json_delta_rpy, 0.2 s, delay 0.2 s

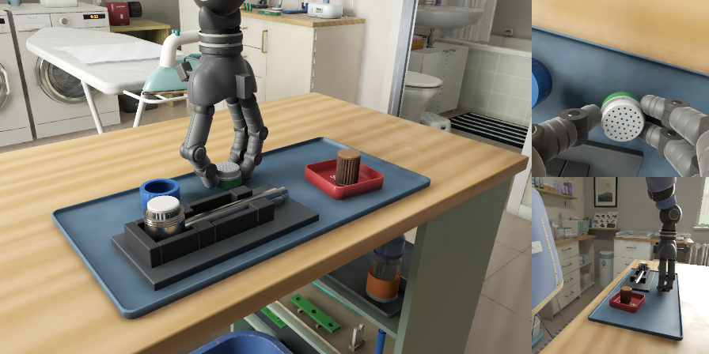R 638 -3 34, 0 -2 -100, -5 -100 2, 37, tips 0 -30 177, 15 30 178, -15 29 178. Camera 208 477 321, 54 -73 -42, -80 -60 2

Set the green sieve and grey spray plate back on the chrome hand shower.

{"arm": {"position": {"x": -15.3, "y": 31.0, "z": 19.7}, "rotation": {"roll": -0.1, "pitch": 0.1, "yaw": 7.4}, "grip": 0.15, "thumb": {"thumb_x": 0.0, "thumb_y": -1.4, "thumb_z": 0.6}}}
